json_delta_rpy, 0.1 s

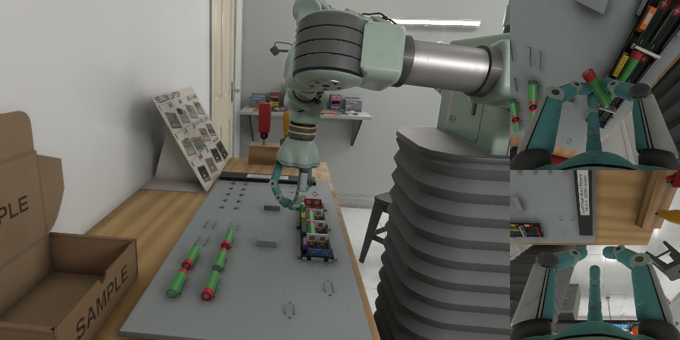R 426 -386 290, 0 0 -100, -49 -87 0, 28, tips 0 -22 147, 20 11 147, -19 11 147. L 441 7 70, 7 0 -100, -63 -78 -5, 13, tips 0 20 147, 8 -9 143, -8 -9 143. Base. Camera 450 828 376, 9 -96 -27, -99 -10 3

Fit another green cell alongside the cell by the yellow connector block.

{"left": {"position": {"x": -13.1, "y": -7.2, "z": -1.7}, "rotation": {"roll": 0.8, "pitch": -0.4, "yaw": -9.7}, "grip": 0.00}}
